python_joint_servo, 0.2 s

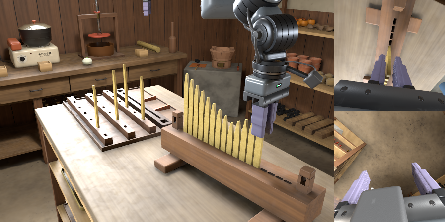R joints -20 121 19 116 -73 24 130, 397 -431 1193, 0 0 -100, 0 -100 0, 94. L joints 35 118 -104 64 -34 45 13, -39 849 1069, 0 0 -100, 71 71 0, 20. Torso joints 692. Base. Camera 114 1488 1376, 8 -92 -39, -100 -9 -1
right.servo_j([-0.343, 2.105, 0.324, 2.025, -1.277, 0.416, 2.266])
right.gripper.move(0.094)
left.servo_j([0.619, 2.056, -1.812, 1.118, -0.589, 0.791, 0.225])
left.gripper.move(0.020)
torso.move(0.692)
base.move(0.000, 0.000, 0.000)

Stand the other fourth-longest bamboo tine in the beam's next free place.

right.servo_j([-0.343, 2.105, 0.324, 2.026, -1.276, 0.416, 2.267])
left.servo_j([0.591, 2.079, -1.780, 1.127, -0.604, 0.806, 0.218])
